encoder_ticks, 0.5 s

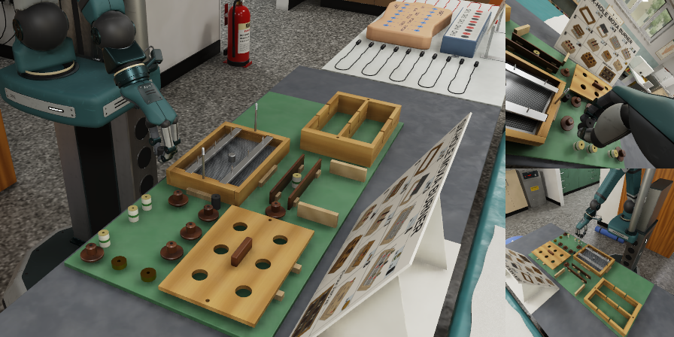R joints -69 9 133 1 0, 208 424 117, 0 0 -100, 36 93 0, 10, tips 16 34 124, 24 58 125, 7 59 125. Torso joints 529. Base. Camera 960 985 664, -76 -37 -53, -46 89 3
1265,2145,3566,2060,2043,10,16,34,124,24,58,125,7,59,125,529,0,0,2048

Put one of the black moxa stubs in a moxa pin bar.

1088,2133,3596,2041,2050,0,16,40,122,23,55,124,6,56,124,529,0,0,2048
